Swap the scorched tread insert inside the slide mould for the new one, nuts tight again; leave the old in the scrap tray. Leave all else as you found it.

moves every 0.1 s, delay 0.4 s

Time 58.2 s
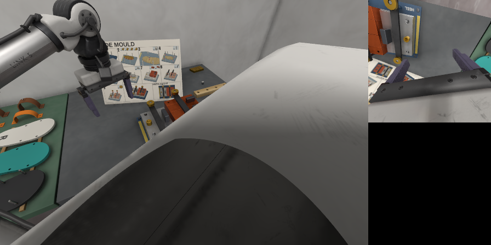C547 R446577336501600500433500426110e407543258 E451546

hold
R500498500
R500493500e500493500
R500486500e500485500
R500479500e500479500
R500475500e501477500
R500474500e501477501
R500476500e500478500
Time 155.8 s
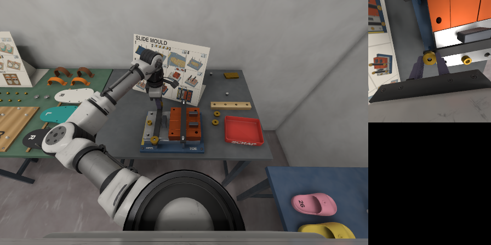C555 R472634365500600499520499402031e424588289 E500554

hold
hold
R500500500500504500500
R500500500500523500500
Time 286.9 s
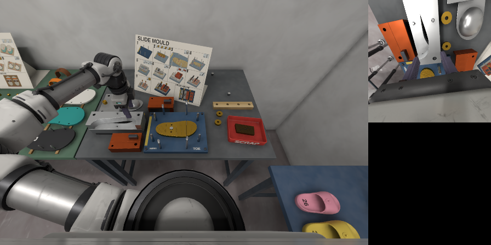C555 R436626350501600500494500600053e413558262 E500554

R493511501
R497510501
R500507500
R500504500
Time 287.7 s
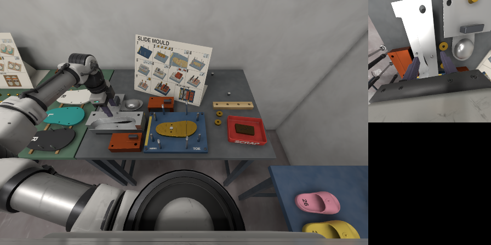C555 R420629353500600500493500600053e413561263 E500554

hold
hold
R500507500
R501514500
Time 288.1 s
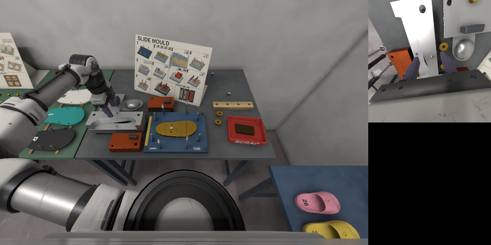C555 R420629353500600500493500600053e413561263 E500554

R502521500
R501521500e499509500
R500517500e500505502
R500511500
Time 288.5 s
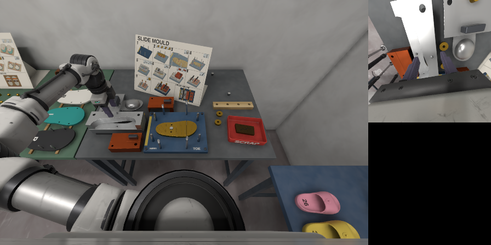C555 R420631353500600499493501600053e413563263 E500554

R500506500
hold
hold
R500500500501500500460
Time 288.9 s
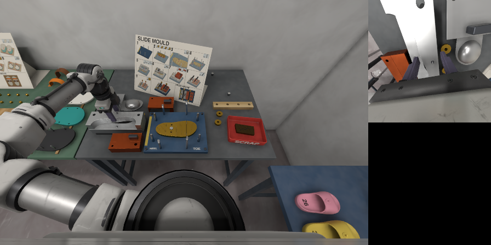C555 R420639353500600499493501600053e413565264 E500554

R500500500501500500460
R500500500500500500460
R500499500500500500460
R500500500500500500460
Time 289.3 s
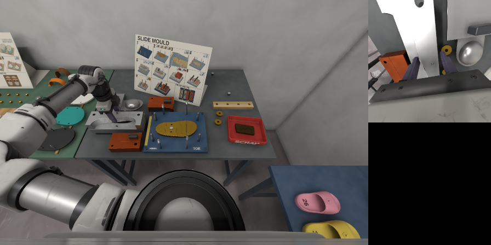C555 R420640353500600499493501600053e413566264 E500554

hold
hold
hold
hold
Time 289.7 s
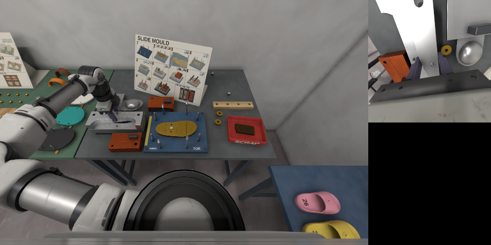C555 R420640353500600500493500600040e413566263 E500554

hold
R500489500
R502479500
R511472501
R524469501e503483504
R540474502e504483507
R551479503e505485511
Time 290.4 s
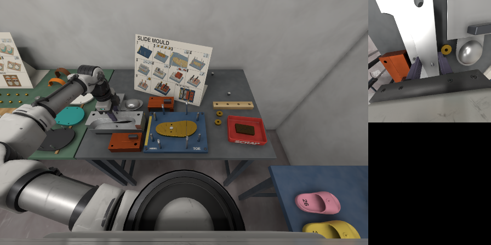C555 R421637353500600500493500600040e413564263 E500554

R558484502e507488517
R559484502e508487518
R559484502e509489521
R559484503e511489524
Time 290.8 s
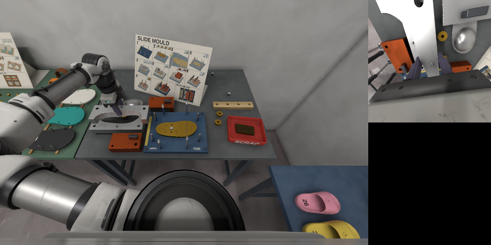C555 R435628353500600500493500600040e414559265 E500554

R559484502e513489526
R558484502e515489528
R555484502e516489528
R552487502e517491528
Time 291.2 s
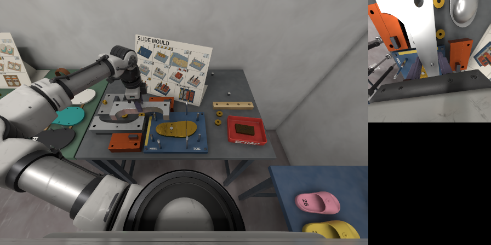C555 R456623354500600500493500600040e417556271 E500554

R541493502e515495523
R530501501e511498517
R515515500e505506511
R506524500e501511507
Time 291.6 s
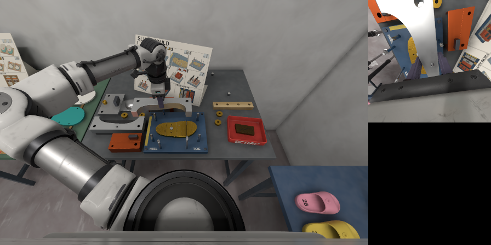C555 R483618355500600500493500600040e424551285 E500554

R500521499e499513504
R500511499e499506501
R500503499e500502501
R500500499
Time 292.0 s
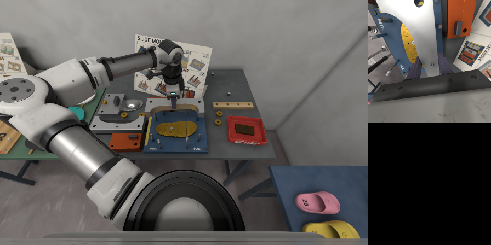C555 R491623355500600500493500600040e427551290 E500554

R500498500
hold
hold
hold
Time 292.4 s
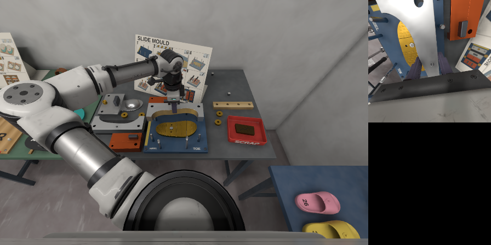C555 R491629355500600500493500600040e427555292 E500554

R501501500
R501505501
R501507500499500501500e502503504
R500505500e502500503
R500503500e501501502
